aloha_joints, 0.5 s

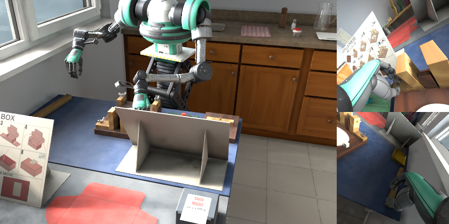R joints -18 49 18 128 50 -68 7, 398 -331 907, 0 0 -100, 98 20 0, 28, tips 15 25 125, 24 68 125, 6 68 125, -10 41 66, -21 39 60. L joints 27 20 -38 93 -18 -83 72, 557 186 823, 18 13 -98, -80 -56 -22, 28, tips 15 -22 124, 24 -65 125, 6 -65 125, -10 -41 66, -21 -39 60. Torso joints 294. Base. Camera 1572 940 1542, -76 -45 -46, -51 86 0
[0.470, 0.342, -0.668, 1.624, -0.318, -1.451, 1.249, 0.30, 0.015, -0.022, 0.124, 0.024, -0.065, 0.125, 0.006, -0.065, 0.125, -0.010, -0.041, 0.066, -0.021, -0.039, 0.060, -0.316, 0.858, 0.313, 2.239, 0.870, -1.193, 0.129, 0.29, 0.015, 0.025, 0.125, 0.024, 0.068, 0.125, 0.006, 0.068, 0.125, -0.010, 0.041, 0.066, -0.021, 0.039, 0.060, 0.294, 0.000, 0.000, 0.000]

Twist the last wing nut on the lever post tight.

[0.456, 0.363, -0.676, 1.645, -0.319, -1.413, 1.239, 0.09, 0.016, -0.032, 0.123, 0.023, -0.061, 0.124, 0.006, -0.061, 0.124, -0.010, -0.040, 0.064, -0.021, -0.039, 0.058, -0.315, 0.859, 0.312, 2.239, 0.869, -1.194, 0.130, 0.29, 0.015, 0.025, 0.125, 0.023, 0.068, 0.125, 0.006, 0.068, 0.125, -0.010, 0.041, 0.066, -0.021, 0.039, 0.060, 0.294, 0.000, 0.000, 0.000]
